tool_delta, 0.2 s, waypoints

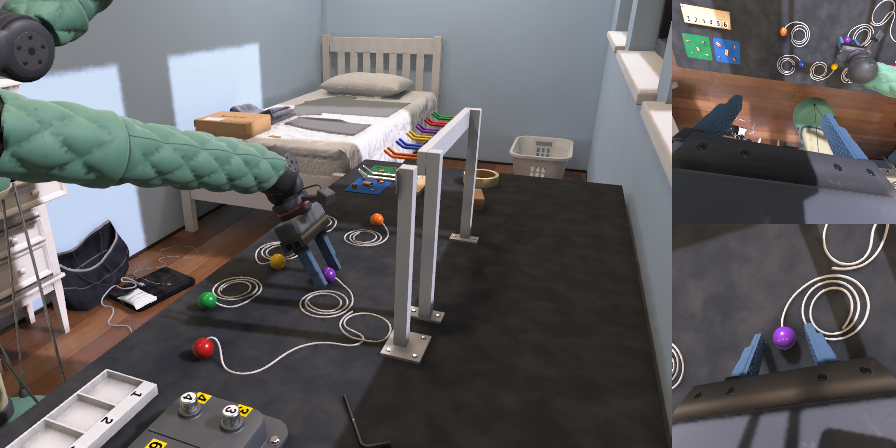R -22 467 898, 44 88 -18, -38 0 -93, 56. L -43 -6 1199, 0 100 0, -48 0 -88, 110. Camera 488, 0 38 92, 100 1 0

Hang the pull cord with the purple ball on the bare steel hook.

R500500502500500500500 L500500500500500500500
